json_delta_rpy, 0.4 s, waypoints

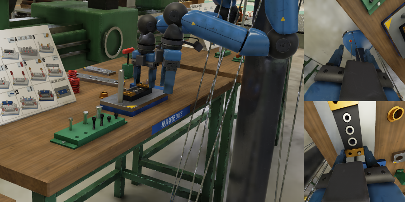R 254 -225 68, 0 0 -100, 62 -78 -1, 56. L 299 81 147, 4 -3 -100, -25 -97 2, 65. Base. Camera 863 1323 529, -37 -88 -30, -93 36 7

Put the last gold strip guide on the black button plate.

{"right": {"position": {"x": 0.1, "y": -0.2, "z": -3.7}, "rotation": {"roll": -0.1, "pitch": -0.2, "yaw": 0.5}, "grip": 0.49}, "base": {"forward": 0.0, "left": 0.1, "turn_left": 0.0}}
